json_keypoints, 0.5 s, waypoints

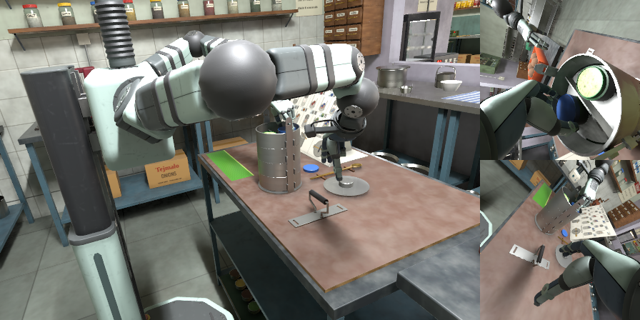R 442 -310 976, 1 1 -100, 37 93 1, 81, tips 13 -10 103, 20 89 104, 5 90 105, -8 34 55. L 504 6 983, 27 3 -96, -9 100 0, 34, tips 12 -7 105, 12 -70 105, 5 -38 52, -8 -36 47. Base. Camera 32 -829 1268, 32 87 -37, 92 -37 -9
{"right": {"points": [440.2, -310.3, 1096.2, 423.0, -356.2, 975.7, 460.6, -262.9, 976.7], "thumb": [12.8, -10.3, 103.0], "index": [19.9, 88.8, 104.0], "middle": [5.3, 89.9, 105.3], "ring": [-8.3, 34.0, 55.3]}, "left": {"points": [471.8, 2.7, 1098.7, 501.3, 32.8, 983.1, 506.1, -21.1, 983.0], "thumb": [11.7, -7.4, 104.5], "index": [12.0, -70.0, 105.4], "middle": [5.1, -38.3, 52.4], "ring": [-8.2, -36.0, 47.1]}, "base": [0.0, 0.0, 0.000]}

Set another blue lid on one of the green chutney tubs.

{"right": {"points": [440.3, -310.0, 1096.3, 423.0, -356.0, 975.9, 460.6, -262.7, 976.8], "thumb": [12.5, -11.1, 103.3], "index": [19.9, 88.7, 104.1], "ring": [-8.3, 34.0, 55.4]}, "left": {"points": [471.5, 2.9, 1097.9, 500.7, 37.7, 982.3, 506.3, -26.1, 982.2], "thumb": [11.9, -0.5, 104.5], "index": [11.7, -77.1, 105.4], "middle": [5.1, -37.8, 54.4], "ring": [-8.2, -35.5, 49.1]}, "base": [0.2, 0.2, 0.000]}
